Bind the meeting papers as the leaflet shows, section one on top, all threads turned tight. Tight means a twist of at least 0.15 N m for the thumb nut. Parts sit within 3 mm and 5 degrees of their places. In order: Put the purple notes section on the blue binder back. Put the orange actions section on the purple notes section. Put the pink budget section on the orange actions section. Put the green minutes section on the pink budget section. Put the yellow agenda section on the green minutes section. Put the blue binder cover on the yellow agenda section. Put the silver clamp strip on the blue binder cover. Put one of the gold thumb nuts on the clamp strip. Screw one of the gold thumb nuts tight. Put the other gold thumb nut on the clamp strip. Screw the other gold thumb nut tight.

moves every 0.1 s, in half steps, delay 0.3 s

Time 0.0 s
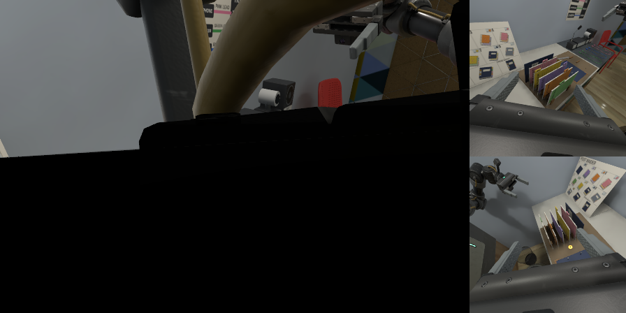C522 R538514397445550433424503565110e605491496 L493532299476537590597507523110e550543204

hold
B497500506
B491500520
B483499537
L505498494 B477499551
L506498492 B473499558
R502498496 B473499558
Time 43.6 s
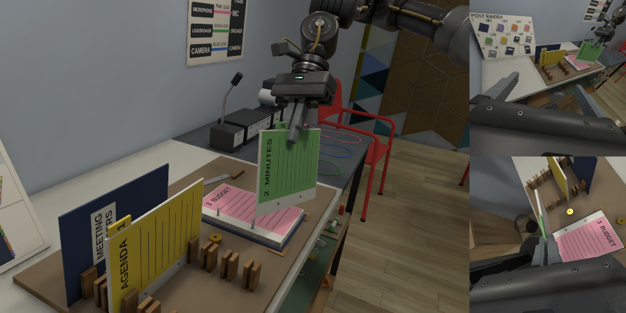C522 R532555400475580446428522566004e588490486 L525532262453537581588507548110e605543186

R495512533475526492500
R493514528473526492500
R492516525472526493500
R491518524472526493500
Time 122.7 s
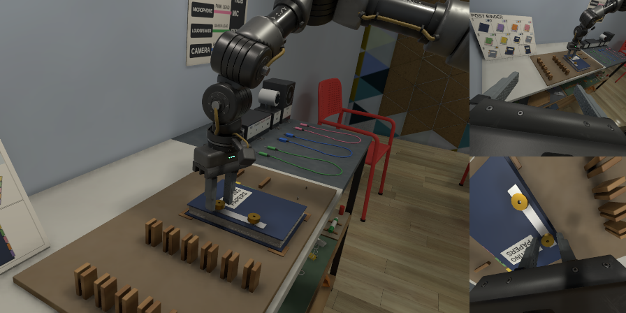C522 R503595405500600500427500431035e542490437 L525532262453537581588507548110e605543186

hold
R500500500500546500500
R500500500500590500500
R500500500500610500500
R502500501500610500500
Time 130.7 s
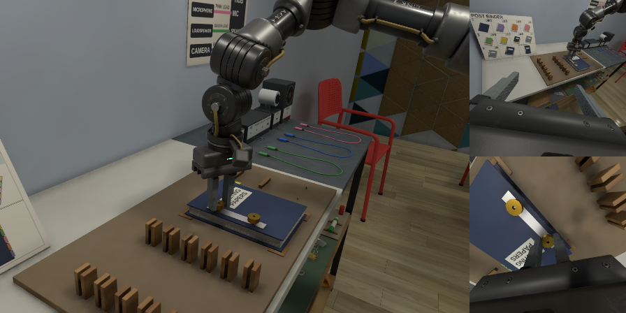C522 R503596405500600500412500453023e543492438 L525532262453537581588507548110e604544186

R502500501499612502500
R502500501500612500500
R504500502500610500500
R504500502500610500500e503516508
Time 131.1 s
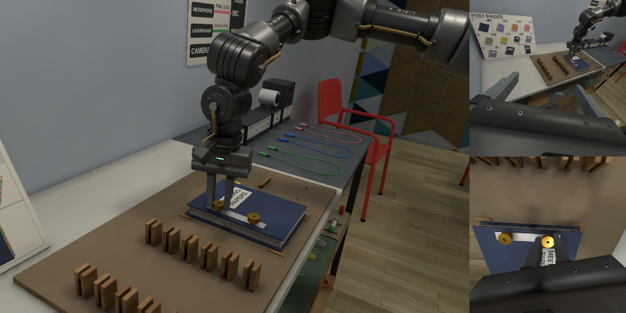C522 R503596405500600500405501532023e543498442 L525532262453537581588507548110e604544186

R504500502500610500500e500504500
R504500500500612500500e499498497
R504500500500612500500
R504500500500610500500e499502497
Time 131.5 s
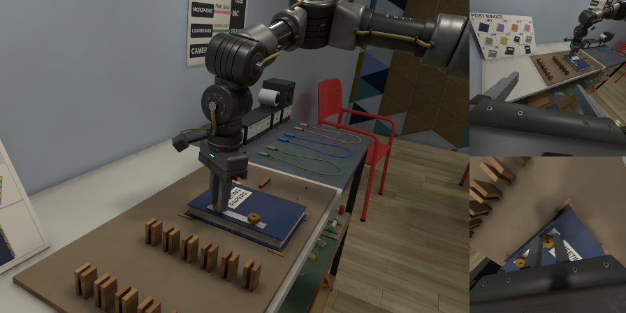C522 R503596405500600499456500590023e544503444 L525532262453537581588506548110e604544186

R504500500501612498500e499496497
R504500500501612498500e498492495
R503500499500610500500
R504500497500610500500e499496497
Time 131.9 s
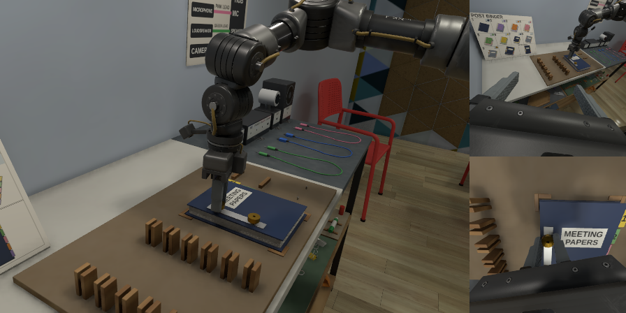C522 R503596405499600500535500594023e544503444 L525532262453537581588506548110e604544186

R504500497500612500500
R504500497500612500500e499498497
R504500497498612499500e500498500
R501500498498610499500e500494500
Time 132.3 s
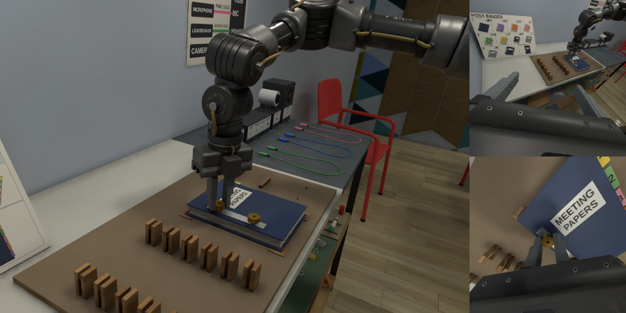C522 R503596405499600500592500540023e543503444 L525532262453537581588507548110e604544185

R501500498500612500500e500498500
R501500498500612500500
R501500498500612500500e501500503
R501500498500610500500
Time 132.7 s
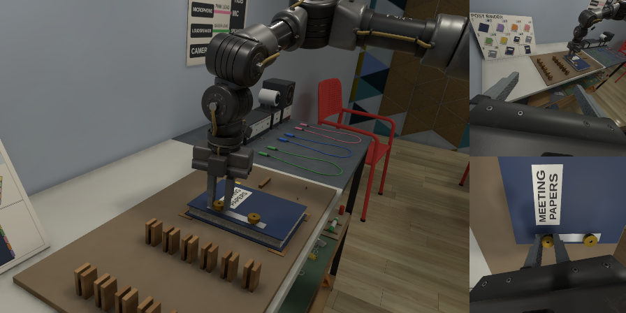C522 R503596405500600500593500462023e543502443 L525532262453537581588507548110e604544185

R501500498500612500500e500494500
R501500498500604500512
R500500500500572500500
R500500500500534500500
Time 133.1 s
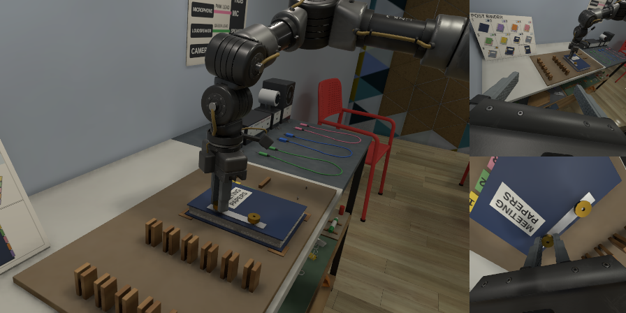C522 R503596405501600500537500407023e543503443 L525532262453537581588507548110e604544185

hold
hold
hold
hold
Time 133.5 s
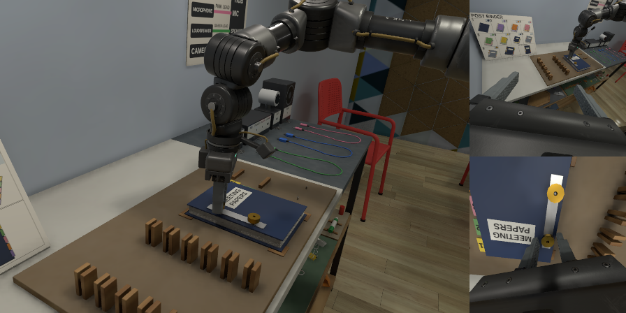C522 R503596405501600500486500401035e543504444 L525532262453537581588507548110e604544185

R500500500500456500500e498486495
R500500500500412500500
R500498500500390500500
R500498500500388500500e498476490
R500500500500388500500
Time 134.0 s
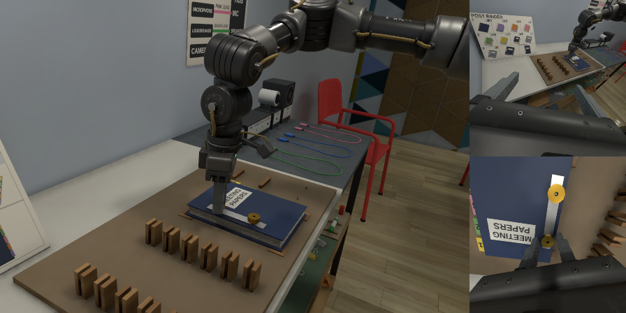C522 R503596405501600500495500400035e543503443 L525532262453537581588507548110e604544185

R500500500500388500500e499472488
R500500500500390500500
R499498502498390499500
R500498500498388499500
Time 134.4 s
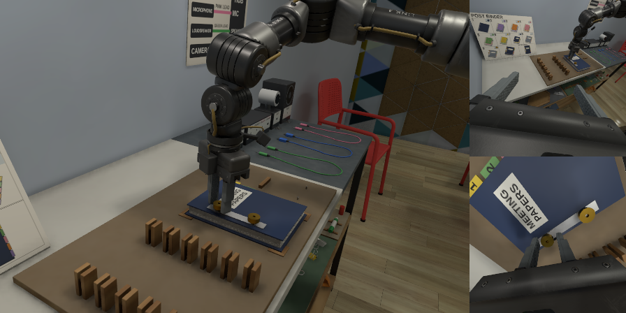C522 R503596405500600500569500427035e543498441 L525532262453537581588507548110e604544186

R500498500500388500500e500488496
R500500500500388500500e500498500
R500502500500390500500
R500500500500390500500e502504505
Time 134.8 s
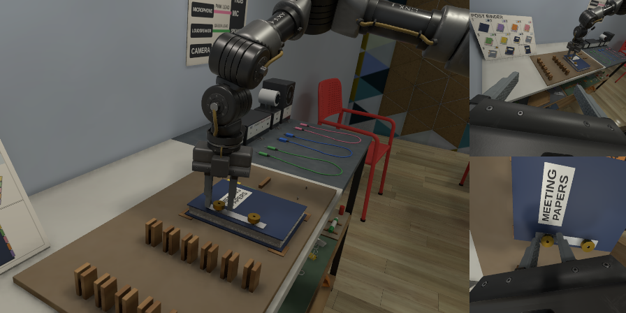C522 R503596405500600500600500498035e543494439 L525532262453537581588507548110e604544186

R500498500500388500500
R501500503500388500500e502502505
R500500500500388500500
R500500500498388499500e502502505
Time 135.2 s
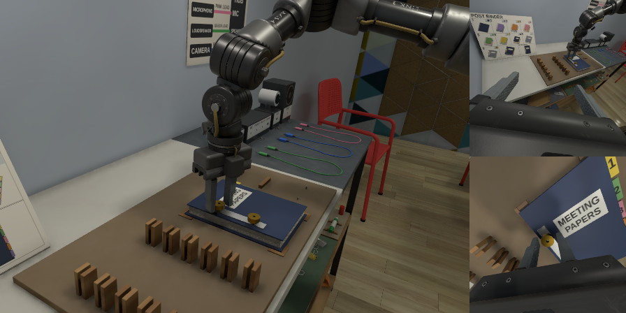C522 R503596405500600500571500570035e543493439 L525532262453537581588507548110e604544186

R500500500500388500500
R502500501500388500500e502504505
R500500500500388500500
R500500500500390500500e501502503
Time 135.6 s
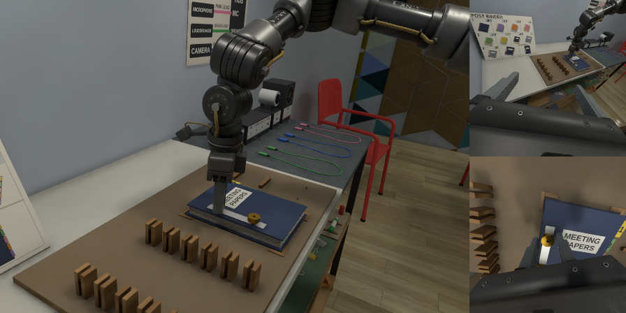C522 R503596405500600500498500600035e543493439 L525532262453537581588507548110e604544186

R500500500500388500500
R502500501500388500500e499506502
R500498500500388500500
R500500500500390500500e501502503
